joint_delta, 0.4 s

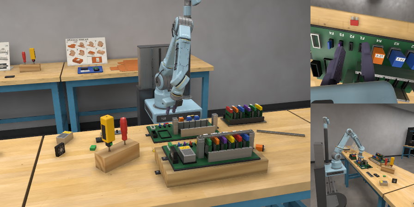R joints -18 25 -28 126 -10 55 -46, 396 -50 88, -29 -10 -95, -33 94 0, 31. Torso joints 519. Base. Camera 1901 -507 686, -92 22 -33, 24 97 -2

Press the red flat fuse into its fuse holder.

R533605482436502649534500
